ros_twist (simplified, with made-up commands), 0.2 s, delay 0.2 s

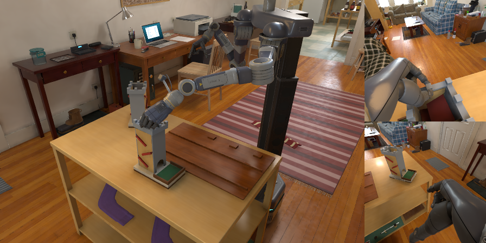R 336 -335 302, 5 57 -82, 100 -10 0, 72, tips 15 -12 123, 15 106 124, 6 44 74, -10 40 66, -21 39 59. L 704 467 263, 44 -31 -84, -69 -72 -10, 2, tips 17 -34 124, 17 -56 126, 7 -45 63, -10 -43 56, -22 -42 51. Base. Camera 667 1449 839, -11 -86 -50, -99 12 0

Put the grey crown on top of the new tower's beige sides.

right_twist: {linear: {x: 0.000, y: 0.000, z: 0.000}, angular: {x: 0.00, y: 0.00, z: 0.00}}
right_gripper: {position: 0.072}
right_thumb: {thumb_x: 0.000, thumb_y: 0.000, thumb_z: 0.000}
right_index: {index_x: 0.000, index_y: 0.000, index_z: 0.000}
right_middle: {middle_x: 0.000, middle_y: 0.000, middle_z: 0.000}
right_ring: {ring_x: 0.000, ring_y: 0.000, ring_z: 0.000}
right_little: {little_x: 0.000, little_y: 0.000, little_z: 0.000}
left_twist: {linear: {x: 0.005, y: 0.005, z: -0.011}, angular: {x: -0.07, y: 0.09, z: 0.00}}
left_gripper: {position: 0.000}
left_thumb: {thumb_x: 0.000, thumb_y: 0.000, thumb_z: 0.000}
left_index: {index_x: 0.000, index_y: 0.000, index_z: 0.000}
left_middle: {middle_x: 0.000, middle_y: 0.000, middle_z: 0.000}
left_ring: {ring_x: 0.000, ring_y: 0.000, ring_z: 0.000}
left_little: {little_x: 0.000, little_y: 0.000, little_z: 0.000}
cmd_vel: {linear: {x: 0.000, y: 0.000}, angular: {z: 0.00}}
